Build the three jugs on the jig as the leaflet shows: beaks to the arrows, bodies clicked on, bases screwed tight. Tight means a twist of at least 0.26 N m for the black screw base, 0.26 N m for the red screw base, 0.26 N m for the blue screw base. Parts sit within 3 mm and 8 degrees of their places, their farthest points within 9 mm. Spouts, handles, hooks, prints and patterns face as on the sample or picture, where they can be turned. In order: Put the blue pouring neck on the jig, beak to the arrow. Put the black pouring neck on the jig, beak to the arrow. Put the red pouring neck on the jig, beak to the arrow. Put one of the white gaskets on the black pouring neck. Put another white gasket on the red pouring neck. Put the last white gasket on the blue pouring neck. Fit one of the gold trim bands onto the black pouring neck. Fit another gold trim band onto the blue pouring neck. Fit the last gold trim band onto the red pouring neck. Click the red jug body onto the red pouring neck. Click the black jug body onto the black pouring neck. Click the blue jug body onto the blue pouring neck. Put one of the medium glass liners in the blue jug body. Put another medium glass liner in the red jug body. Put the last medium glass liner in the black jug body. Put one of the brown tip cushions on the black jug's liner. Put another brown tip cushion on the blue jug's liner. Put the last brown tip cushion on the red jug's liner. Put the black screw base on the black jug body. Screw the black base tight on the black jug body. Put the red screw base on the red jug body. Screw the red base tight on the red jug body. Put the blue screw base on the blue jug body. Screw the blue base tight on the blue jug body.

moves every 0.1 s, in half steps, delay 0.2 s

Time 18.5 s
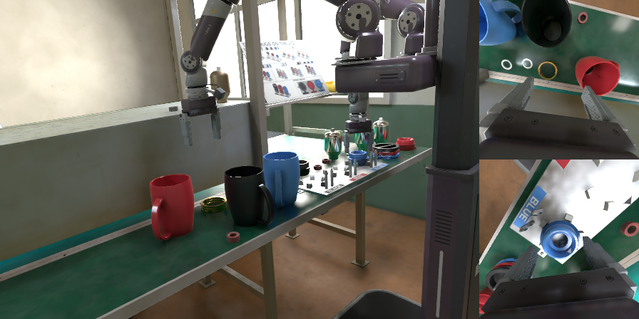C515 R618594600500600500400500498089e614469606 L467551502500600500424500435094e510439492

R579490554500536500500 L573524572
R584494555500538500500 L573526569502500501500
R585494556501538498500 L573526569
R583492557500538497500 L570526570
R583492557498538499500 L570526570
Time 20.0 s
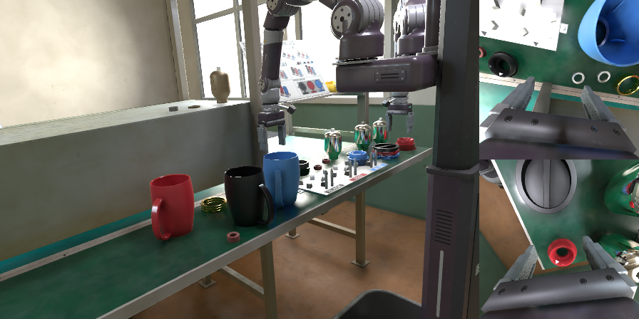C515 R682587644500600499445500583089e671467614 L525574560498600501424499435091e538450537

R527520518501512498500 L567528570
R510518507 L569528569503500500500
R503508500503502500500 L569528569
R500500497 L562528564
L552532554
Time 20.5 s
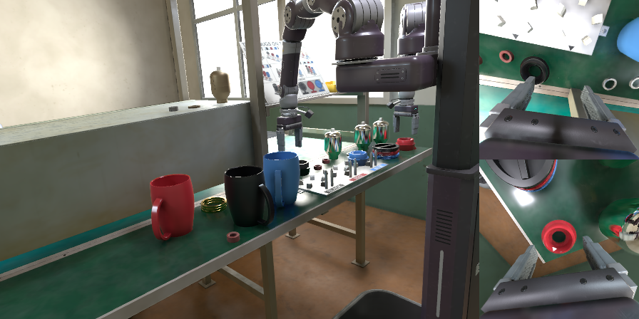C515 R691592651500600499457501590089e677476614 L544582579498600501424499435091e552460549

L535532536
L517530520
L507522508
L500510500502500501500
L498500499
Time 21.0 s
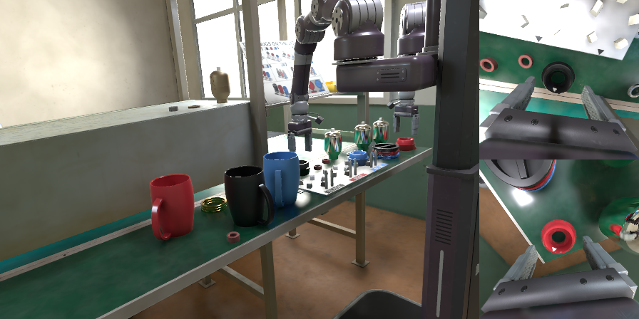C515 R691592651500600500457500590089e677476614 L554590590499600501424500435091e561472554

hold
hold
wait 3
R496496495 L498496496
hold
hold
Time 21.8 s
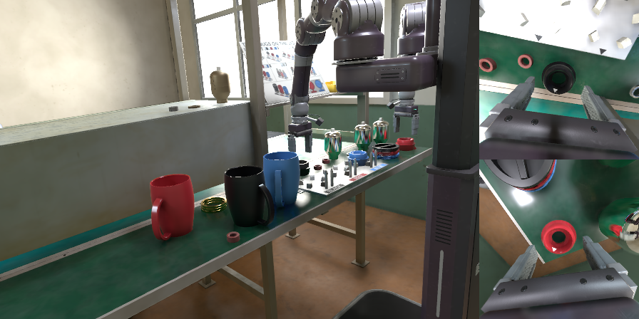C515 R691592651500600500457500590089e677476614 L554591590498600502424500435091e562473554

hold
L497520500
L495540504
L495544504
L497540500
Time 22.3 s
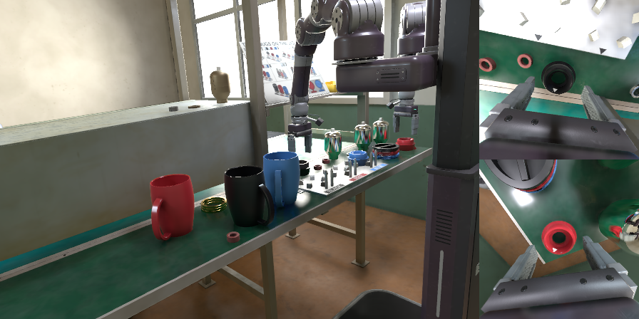C515 R691591650500600500457500590089e677476614 L554594590498600501424499435091e561478555

L500530497
L501522496
L500510497
hold
hold
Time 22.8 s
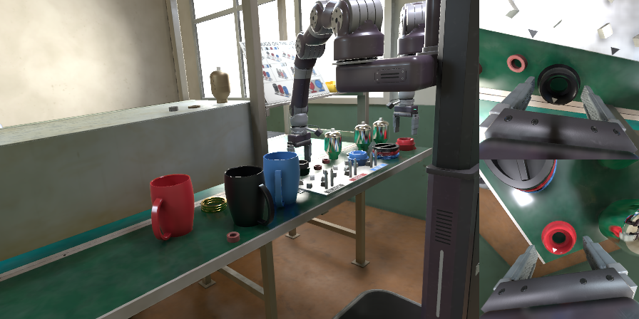C515 R691591650500600500457500590089e677476614 L553602591498600501424499435091e561485554

L500498497501500498478
hold
hold
L500498497500500500496
hold
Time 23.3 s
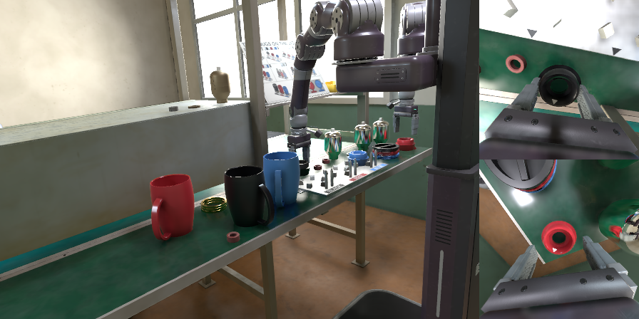C515 R691592650500600500457500590089e677476614 L553603591499600502424500435072e561485554

hold
L501488498
L502474494
L503460480500498500500
L504454461500496500500
L508458436500494500500
L511466416500492500500
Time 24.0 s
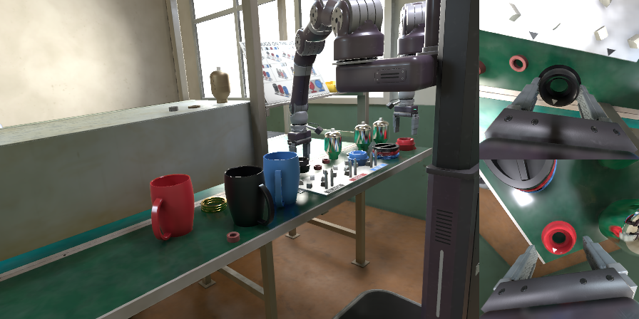C515 R691592650500600500457500590089e677476614 L553598589498600502425500434072e561480554

L512472407498490499500
L511476406498490499500
L511478406497490500500
L513482410497490500500
L511492421500492500500
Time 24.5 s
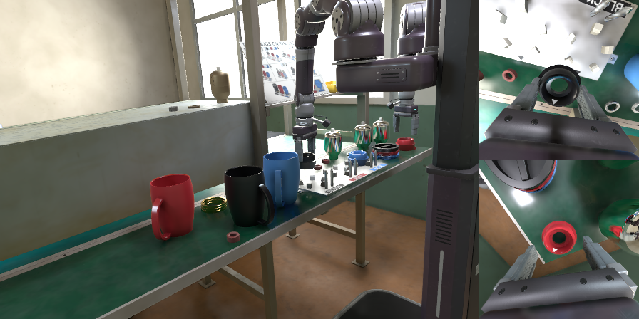C515 R691592650500600500457500590089e677476614 L556589566498600502430501428072e560463548

L508504436500494500500
L504514458
L501518478500498500500
L502512491
hold
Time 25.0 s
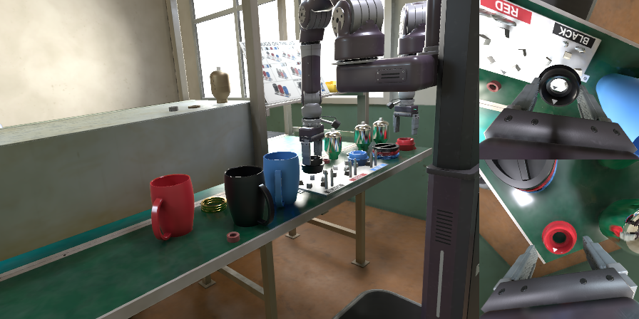C515 R691591650500600500457500590089e677476614 L558589550498600502434500425072e562463537

L498498499500500500500
L500498497
hold
hold
hold
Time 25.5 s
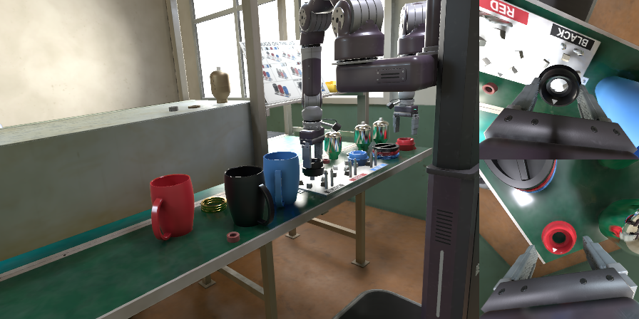C515 R691591650500600500457500590089e677476614 L558590550498600502435500424072e562465536

hold
L498518499
L497536498
L497536498
L500528497
L501522498
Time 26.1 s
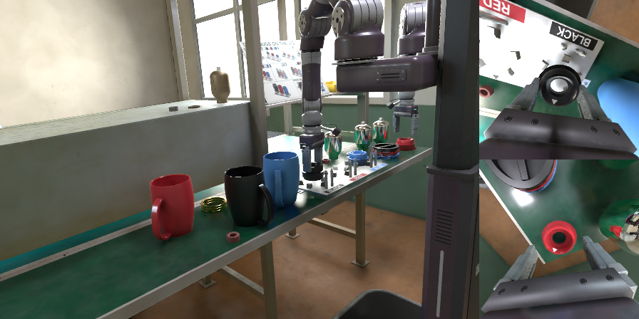C515 R691591650500600500457500590089e677476614 L558596550498600501435500424072e562469537

L501518498
L500508497
L500502497
hold
hold
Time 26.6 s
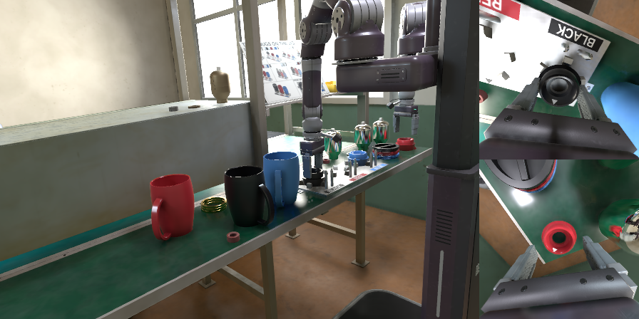C515 R691592650500600500457500590089e677476614 L558600550498600502435500424072e562474536

L500500497500500500518
hold
L500500497
hold
R501508498 L500488497
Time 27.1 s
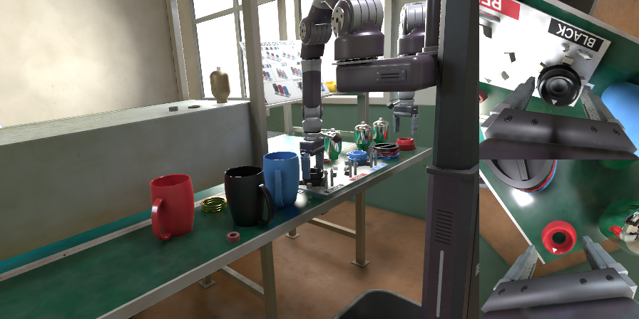C515 R690592650500600500457500590089e677476614 L558601550498600501435500424090e562475536

R504528498 L498468499
R504538498 L497446498
R501538498500500500500 L491424496
R501530498 L479408492500502500488
R500522497 L468400489500504500500
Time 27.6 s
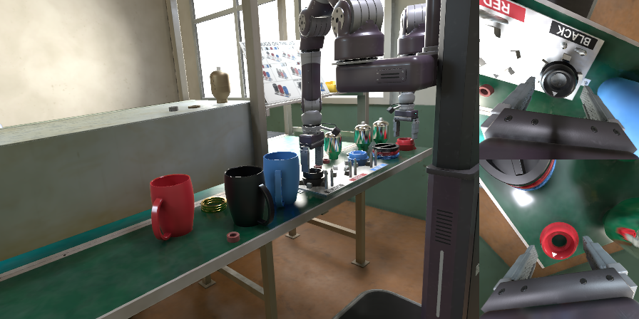C515 R691598651500600500457500590089e677482614 L557592550498600502435500424090e562468536

R500514497 L454404485498504499489
L437418481498506499500
R500498497501500498480 L418442476497508500489
R500496497 L402468474497510500500
L405488474498510499489
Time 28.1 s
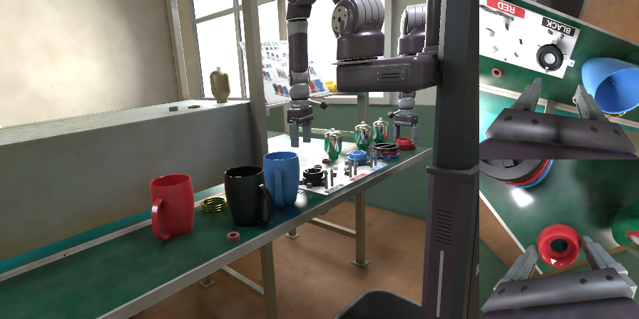C515 R691603651500600500457500590086e677488613 L543567546498600502431501428056e548441534

R500498500500500500496 L424498481498508499500
L438500486499506502500
L444498488499504502500
R501496496 L448502486499504502489
L449512484499506502500
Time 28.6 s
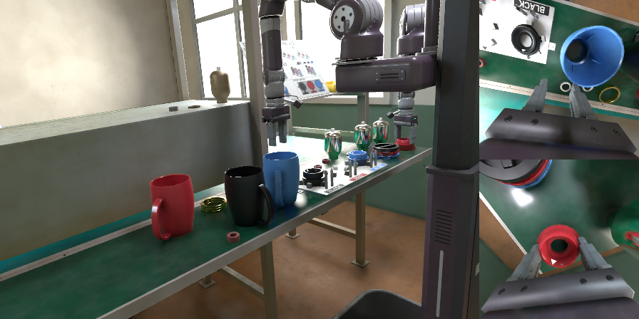C515 R691603651500600500457500590071e677489613 L525566541499600501426500432045e532440533

L450518487500506500500
L451518488
L448524489500504497489
L436542485500506497500
L426562482500508497477
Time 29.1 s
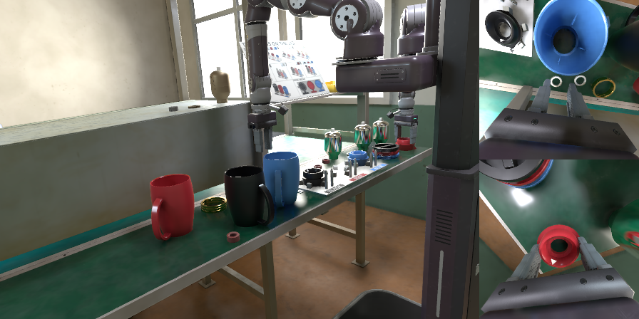C515 R691603651500600500457500590071e677488613 L511572537498600500423499436023e520446529

L420574480501508498500
L423576480503508500500
L436572482502506501500
L454564485
L473548490500502503500
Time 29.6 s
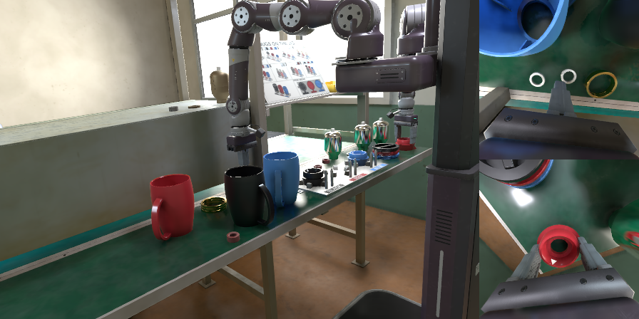C515 R691603651500600500457500590071e677488613 L493589533501600500419501441000e510462523

L486534495
L495518496
hold
hold
hold
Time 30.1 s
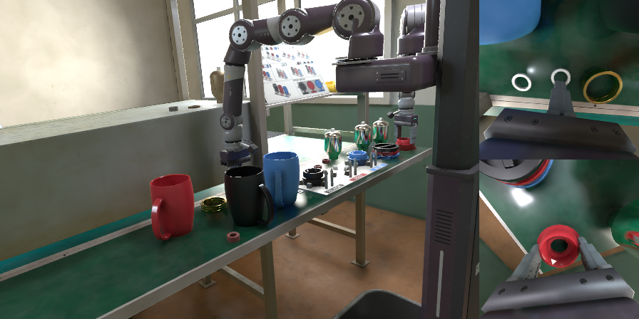C515 R691603651500600500457500590071e677488613 L488599532500600500418500442000e506475520

R500486497
R498472496500498500500
R485454486500490500500
R469442474500480500500
R455442466499470502500
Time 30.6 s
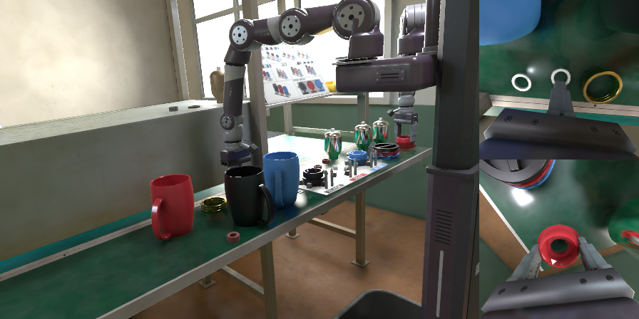C515 R691599650500600500456500590071e677485613 L488599532500600500418500442000e507475520

R447450460499464502500
R445462457499462502500
R445472457499462502500
R445480457499462502500
R445484457500464500500
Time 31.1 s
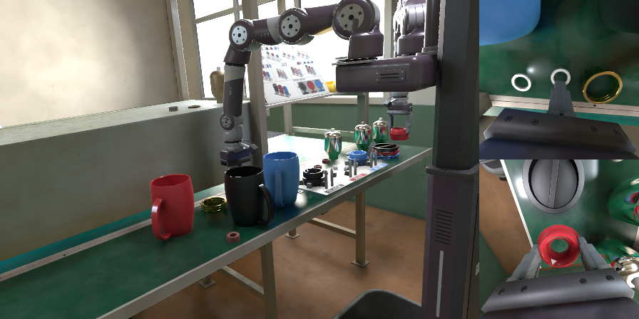C515 R678587641500600500432500573071e671467614 L488599532500600500419500442000e507475520

R445488457500464500500
R445490457499462502500
R445492457499462502500
R446492459500462500500
R447490458500462500500
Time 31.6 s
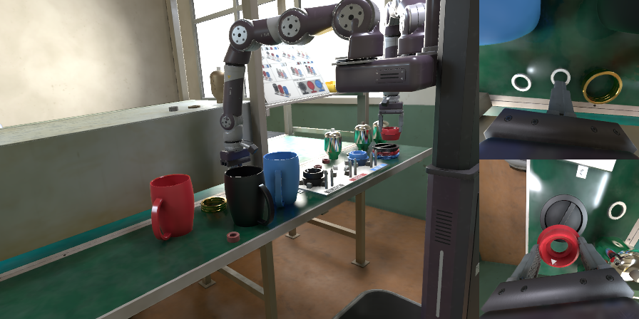C515 R663584630500600500411500545071e662459614 L488599532500600500419500442000e507475520

R447490458499464502500
R447492458499464502500
R445492457500464500500
R446492455500464500500
R448492456500464500500
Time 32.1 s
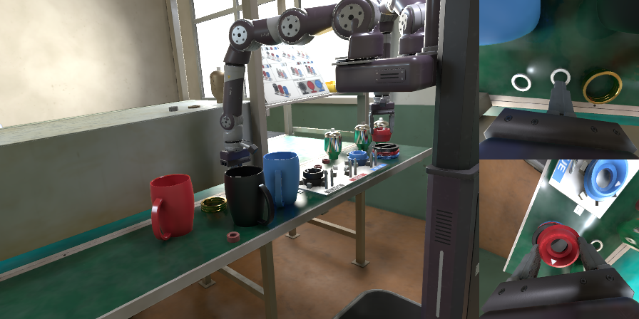C515 R648582619500600500401500512071e650455613 L488599532500600500419500442000e507475520

R448492456499462502500
R448492459499462502500
R448492459500464500500
R447494458500464500500
R446494459499462502500
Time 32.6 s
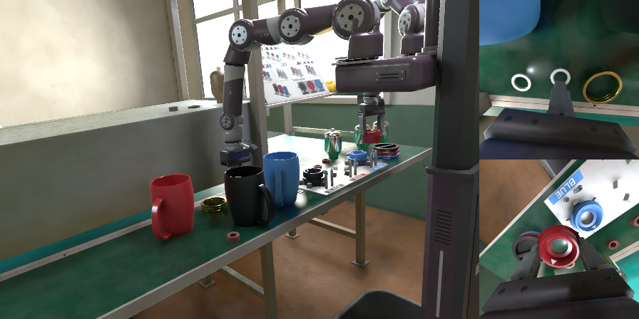C515 R633580608500600500403500477071e635453609 L488599532500600500419500442000e507475520

R447496458499462502500
R448498459500464503500
R448500459500464503500
R448500459499464502500
R447502460499462502500
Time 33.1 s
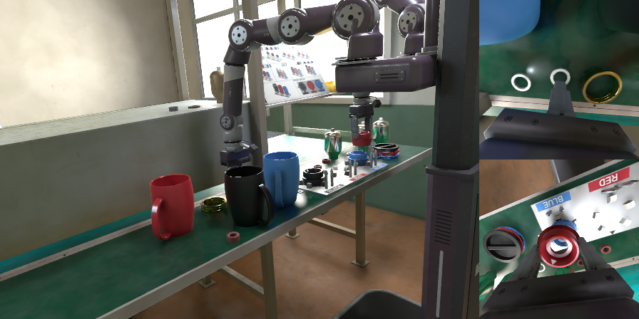C515 R618579597500600500416501445071e618453602 L487599532500600500419500442000e507475520

R447506460499462502500
R446508459499462502500
R447510460499464502500
R447512460499464502500
R446514462499464502500
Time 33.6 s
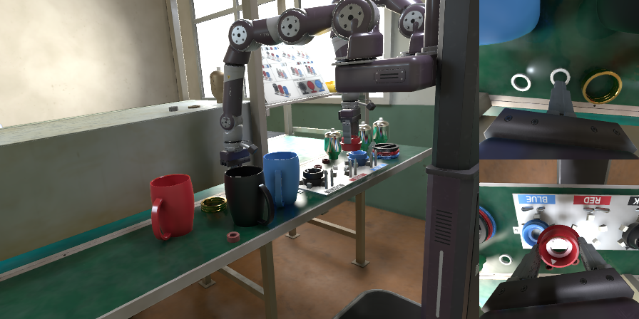C515 R604581586500600500441500420071e601454591 L487599532500600500418500442000e507475520

R449516462500464500500
R455520466500468500500
R463524472500474503500
R476528482499482502500
R487526490499490502500
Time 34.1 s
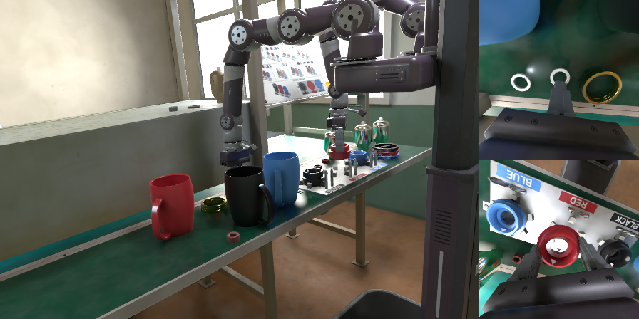C515 R590586576501600500469501405071e588458578 L487599531500600500418500442000e507475520

R495516496
R500504500
hold
hold
hold
hold
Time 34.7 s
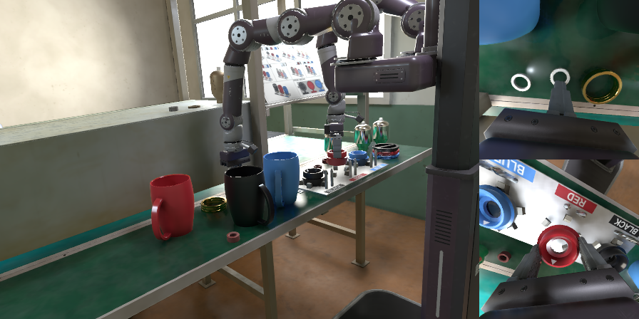C515 R587590574500600500475500403071e585464575 L487599532500600500419500442000e507475520

hold
hold
hold
R504500501
R506500502
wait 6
R500516497
R498534496
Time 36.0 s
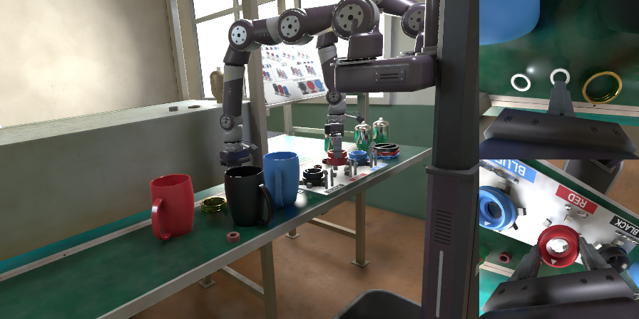C515 R587591574500600500475500403071e586464576 L487599532500600500419500442000e507475520

R500536497
R501530498
R503522500
R503518500
hold
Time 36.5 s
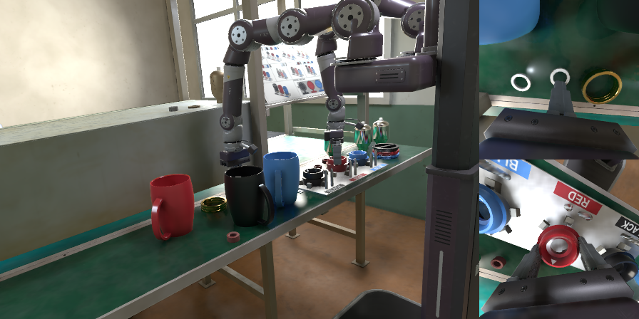C515 R587598574500600500475500403071e584471575 L487599532500600500419500442000e507475520

hold
hold
R503500500500502500517
hold
hold
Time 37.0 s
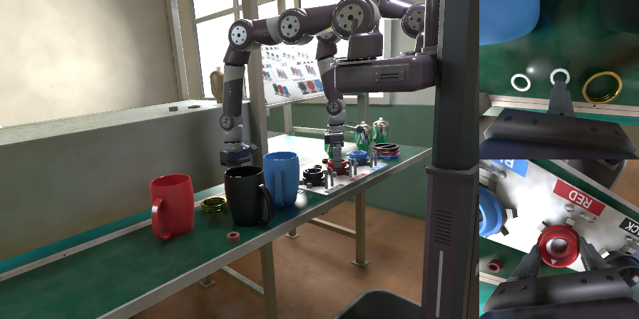C515 R587600574500600500475500403071e584474576 L487599532500600500419500442000e507475520

hold
R501494498
R501478498
R503460502
R513450520500498500500
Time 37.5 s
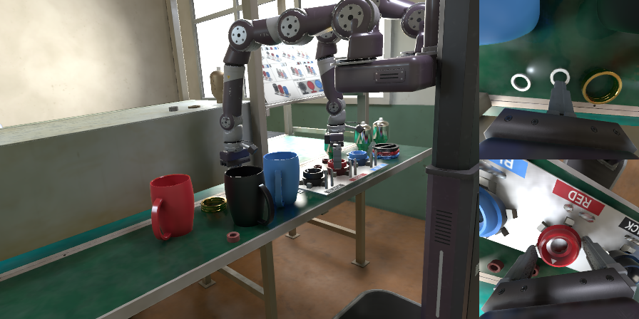C515 R587599574500600500474500403088e584472575 L487599532500600500418500442000e507475520

R521448538500498500489
R533452560500498500500
R541456576500498500487
R545456584500498500500
R547458585500496500489
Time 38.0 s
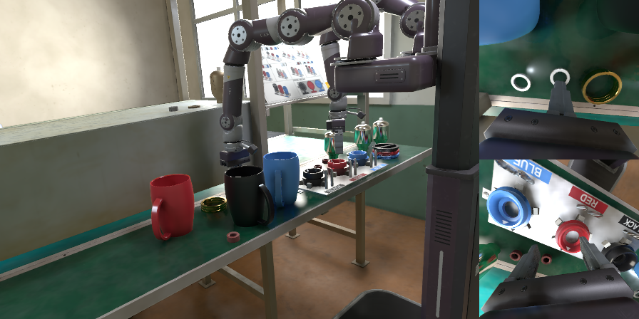C515 R592587584500600500476500403067e590461582 L487599531500600500418500442000e507475520

R545460584
R545462584501498498489
R547470588501496498500
R546480592500496500489
R545494594
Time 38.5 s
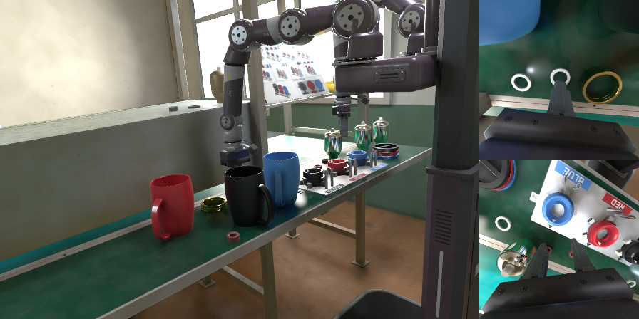C515 R605576608500600500479500402044e611450600 L487599532500600500419500442000e506475520

R547508590500498500489
R547528585
R543546580501496498478
R541560573
R537564565
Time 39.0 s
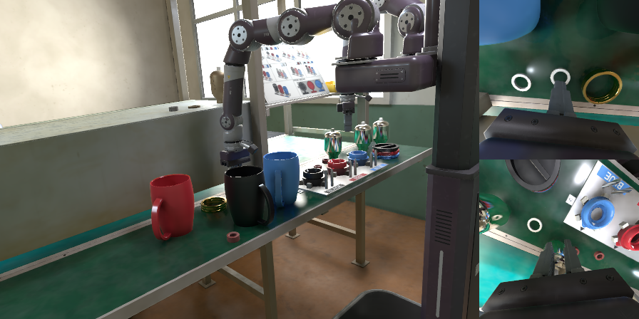C515 R616579630500600499481499402007e623454609 L488599532500600500418500442000e506475520

R529562552502498501500e524576528
R521558538e515564524
R513548522e509554512 Le500500500
R507534510
R503516502
